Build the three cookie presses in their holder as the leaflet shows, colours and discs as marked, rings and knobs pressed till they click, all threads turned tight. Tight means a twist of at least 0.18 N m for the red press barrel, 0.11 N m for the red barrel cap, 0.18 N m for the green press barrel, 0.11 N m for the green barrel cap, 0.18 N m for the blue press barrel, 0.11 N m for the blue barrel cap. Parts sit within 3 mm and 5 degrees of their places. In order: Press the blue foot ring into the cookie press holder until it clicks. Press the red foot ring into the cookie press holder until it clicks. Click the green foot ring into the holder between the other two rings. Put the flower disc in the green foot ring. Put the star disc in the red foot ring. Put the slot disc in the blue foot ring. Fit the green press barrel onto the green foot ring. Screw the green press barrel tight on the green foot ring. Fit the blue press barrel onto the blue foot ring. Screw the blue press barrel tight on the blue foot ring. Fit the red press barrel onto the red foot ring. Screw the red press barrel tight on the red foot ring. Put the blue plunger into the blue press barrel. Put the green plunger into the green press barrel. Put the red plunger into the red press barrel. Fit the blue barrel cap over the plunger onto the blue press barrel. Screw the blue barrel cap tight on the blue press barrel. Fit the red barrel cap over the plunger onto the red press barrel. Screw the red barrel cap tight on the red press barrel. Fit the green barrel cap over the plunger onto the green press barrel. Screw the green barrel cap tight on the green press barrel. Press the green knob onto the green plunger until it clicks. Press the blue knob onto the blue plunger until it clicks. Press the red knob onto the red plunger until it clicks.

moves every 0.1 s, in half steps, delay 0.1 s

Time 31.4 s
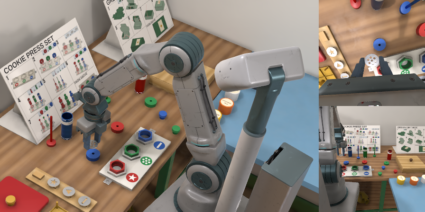C540 R492817562500600499565501576038e544694532

R616526555
R611540547
R602548536501498498500
R577542524
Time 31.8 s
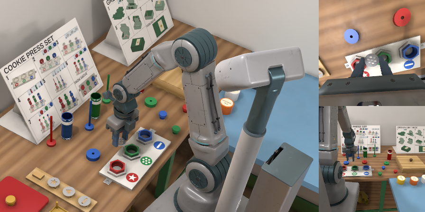C540 R512823571500600499565501576038e550693535

R547530511
R522516505
hold
hold
